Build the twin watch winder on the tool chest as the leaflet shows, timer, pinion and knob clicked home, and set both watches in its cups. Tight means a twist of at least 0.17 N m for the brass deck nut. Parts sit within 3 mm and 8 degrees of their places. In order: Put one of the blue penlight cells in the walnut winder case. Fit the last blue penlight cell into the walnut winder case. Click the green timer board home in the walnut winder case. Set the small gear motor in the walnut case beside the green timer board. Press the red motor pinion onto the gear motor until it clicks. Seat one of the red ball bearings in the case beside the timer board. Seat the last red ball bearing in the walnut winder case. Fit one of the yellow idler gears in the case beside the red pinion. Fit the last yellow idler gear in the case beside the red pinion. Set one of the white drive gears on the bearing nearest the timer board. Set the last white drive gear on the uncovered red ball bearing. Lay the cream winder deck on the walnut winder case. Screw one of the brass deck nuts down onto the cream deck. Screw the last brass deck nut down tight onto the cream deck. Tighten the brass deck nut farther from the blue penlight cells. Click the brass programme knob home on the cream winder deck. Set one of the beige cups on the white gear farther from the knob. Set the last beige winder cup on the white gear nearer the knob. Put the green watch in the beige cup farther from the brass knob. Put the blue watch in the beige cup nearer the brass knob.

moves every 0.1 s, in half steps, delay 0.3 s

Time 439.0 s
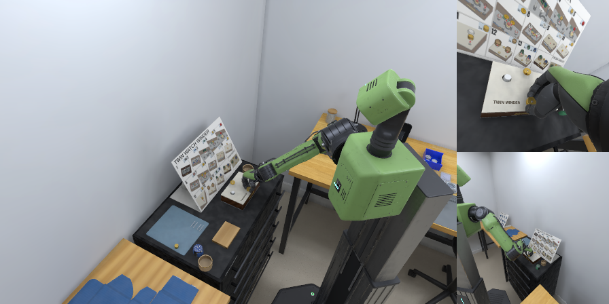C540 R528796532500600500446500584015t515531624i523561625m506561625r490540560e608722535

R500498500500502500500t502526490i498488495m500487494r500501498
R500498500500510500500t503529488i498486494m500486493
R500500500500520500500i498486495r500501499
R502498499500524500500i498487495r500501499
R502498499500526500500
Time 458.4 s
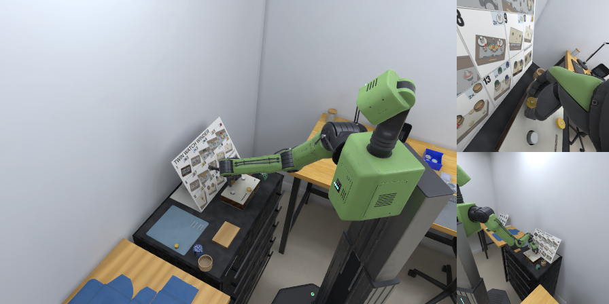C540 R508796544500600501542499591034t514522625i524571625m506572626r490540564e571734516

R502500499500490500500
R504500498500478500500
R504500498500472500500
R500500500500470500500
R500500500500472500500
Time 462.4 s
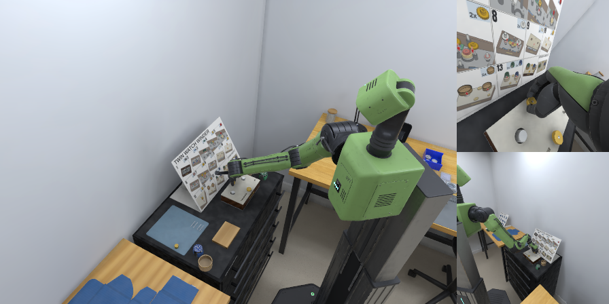C540 R508796544500600501511499599014t512532624i524560625m505562625r490542556e579734520

R504498500500518500500
R504498498500518500500
R504498498500518500500t510530487
R502498499502518499500
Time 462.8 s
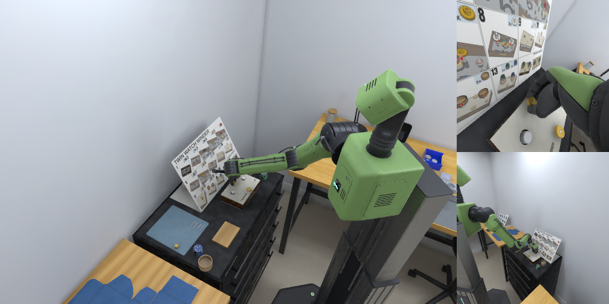C540 R508796544500600501524499597014t511532624i524559625m505562625r490543556e576734519

R502498499501518497500
R502498499502518499500t512530487i497486494
R504498498500512500500
hold
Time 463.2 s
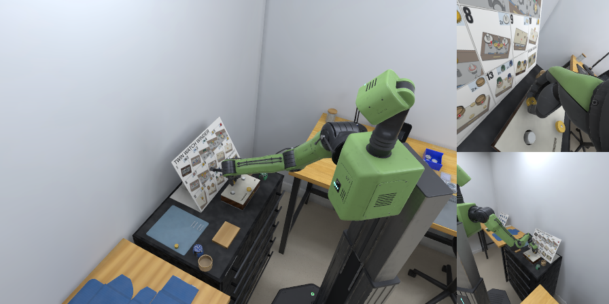C540 R508796544500600501536499593014t510532624i524559625m505562625r490543556e572734517

hold
R502498499500500500500
Rt513531487
hold
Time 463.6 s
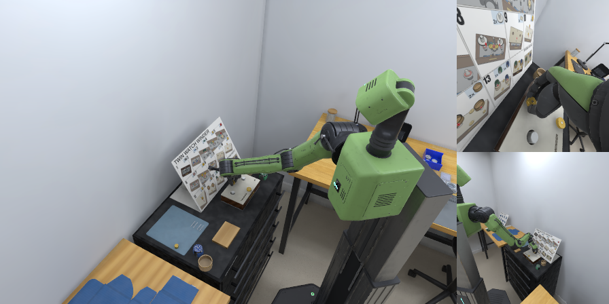C540 R508796544500600501542499591014t511531624i525559625m505562625r490543556e571734516

hold
Rt505519493i498492497m501490496
Rt499503499i500499499m500498499
Rt498499500i500501500m500501500
Rt498498500i500503500m499502500
Rt499497500i500504500m499503500
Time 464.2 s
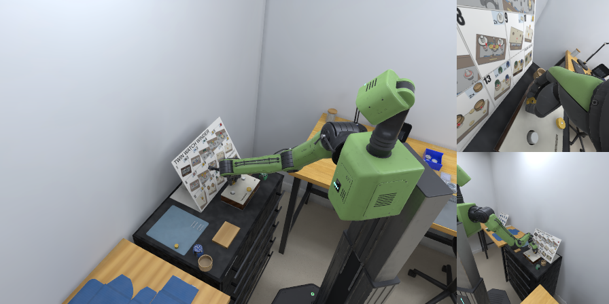C540 R508796544500600501542499591014t516531624i525559625m505562625r490543556e571734516

Rt500495500i500507500m500506500r500499501
Rt500492500i499510501m501507500r500499505
Rt501495500i499507501r500499505
Rr500499505
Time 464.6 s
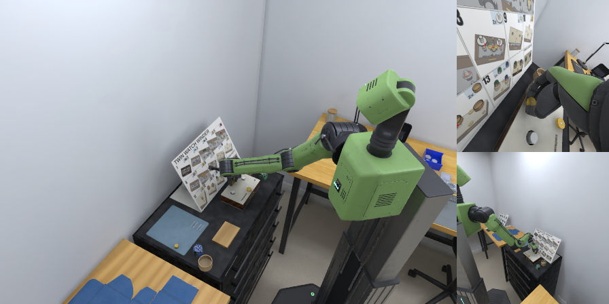C540 R508796544500600502542499591021t514527624i525563625m504565626r490543556e571734516

Rt501500500r500499505
Ri500501500m501500500r500499504
Rr500499503
hold
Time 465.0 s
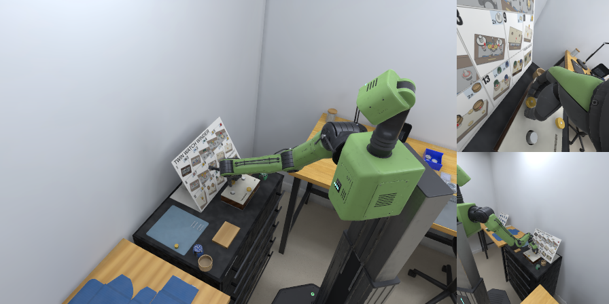C540 R508796544500600501542499591034t515522624i524571626m506571626r490541562e571734516

hold
Rt500499500i500501500m500501500r500500501
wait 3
R502496499
R502484499502498499500
R500474500502496499500
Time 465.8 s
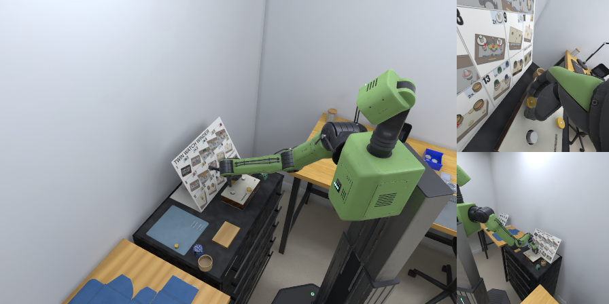C540 R508796544500600501542499591036t515521624i524572626m507572626r490540566e571734516

R500468500504494498500
R500472500
R500484500
hold
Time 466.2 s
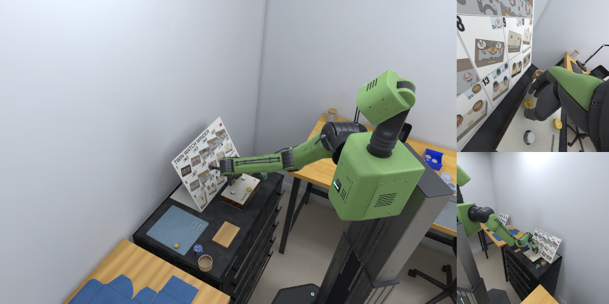C540 R508792544501600503540497592036t515521624i524572626m507572626r490540566e572734518

hold
hold
Rt500498501i499503501m500498498
Rt500489502i498513502m499485489
Rt500477501i495524501m499473471
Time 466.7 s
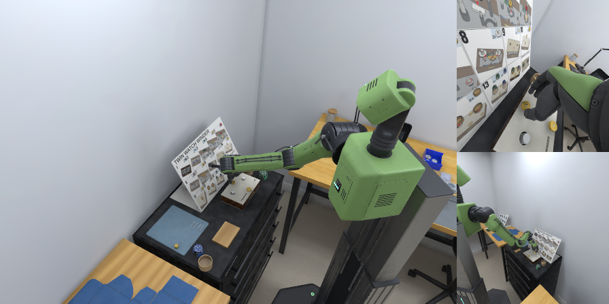C540 R508789544501600504539496592036t515521624i524572626m507572626r490540566e572733519

Rt500472498i493525498m499476460
Rt500477497i494520496m501487465
Ri496510497
Rm501498492
Rm500500495
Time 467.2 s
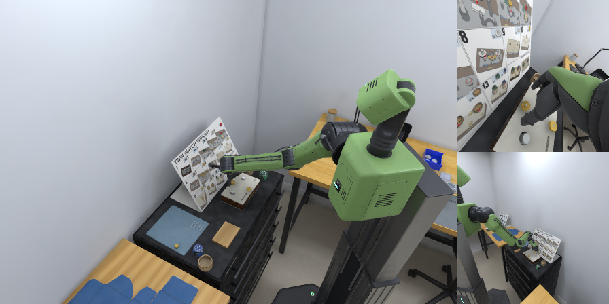C540 R509789544501600504539496592060t515496625i518598626m505544590r490540566e572733519

hold
hold
hold
hold
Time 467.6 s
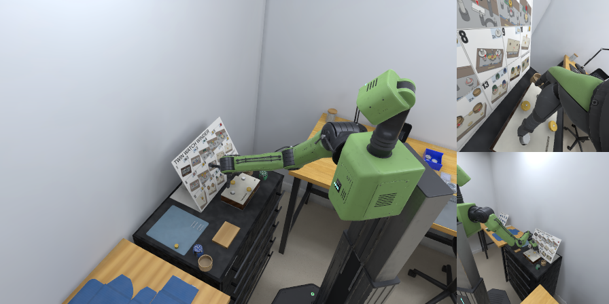C540 R509789544501600504539496592071t515488623i515606624m506543576r490540566e572733519

R497500488497494497500t500508502i499492502
R492500475492486492500t500517502i499483502
R488500462487480490500t500516501i500484501
R485502454486476487500t500511500i500489500
R483502451484474487500t500509500i500490500
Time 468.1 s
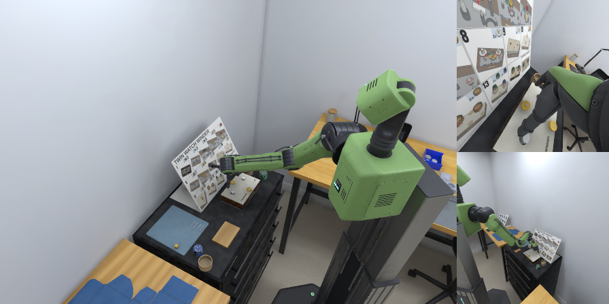C540 R508790543502600503538497593070t515489623i515604624m506544575r490540566e572733518

R480502450484474489500t500512500i500488500
R480502450484472489500t500512500i500489500
R480504450484472489500t500510500i500488500
R480504450485472491500t500509500i500495500
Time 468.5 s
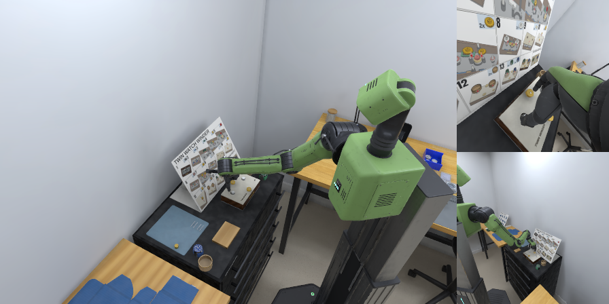C540 R505790533512599493519505598040t515508625i515584626m506544575r490540566e569736513

R479504450486472493500t500509500i500494500
R479504450486470493500t501502499i501494499
R478504449484470494500t501511497i502483496m500500498r500500498
R476502449485470496500t500504499i500496499m500500499r500500499
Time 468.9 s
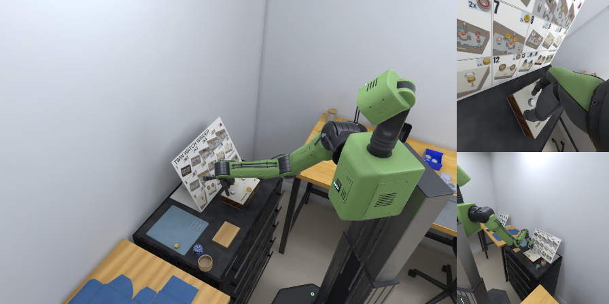C540 R502790522521597485499516599022t515521625i515572626m506543574r490540566e566737508

R476504449488470497500t501512498i501491498m500500498r500500498
R474502450487470499500t500497501i499504502m500500501r500500501
R474502450488470498500i499506501
R472502451488470498500
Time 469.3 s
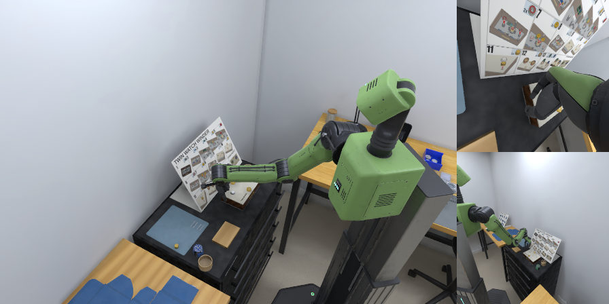C540 R498791513529594481481525595007t515529623i516560623m506543573r490540565e563738504

R470504452489468500500i499504501
R468504451490468502500
R466502451491468504500
R466502451492470506500
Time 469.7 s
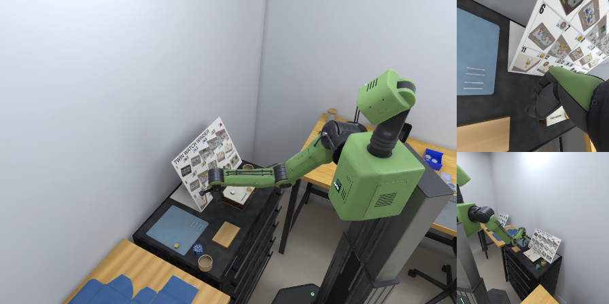C540 R492791502534592480461534586012t515527624i516566625m506543574r490540566e560739498

R464502452492470508500
R464502452492468508500
R462500453493468509500
R461502454494470511500
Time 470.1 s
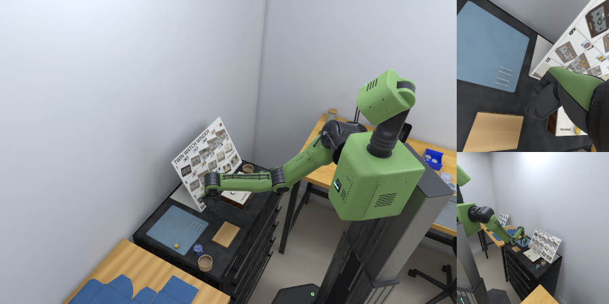C540 R485792492537591482441538571014t515526624i515568626m506543574r490540566e557739492

R459502456496470511500
R458500457497470512500
R457500455497470514500
R457500455498470516500
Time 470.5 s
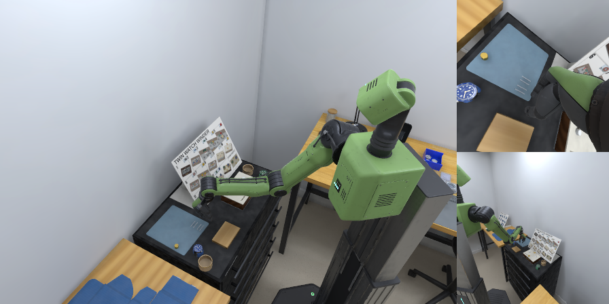C540 R476792482534593486422536551014t515526624i515568626m506543574r490540566e552738484

R456502458498470516500
R456500458499472518500
R456500458500472520500
R455500461502474519500
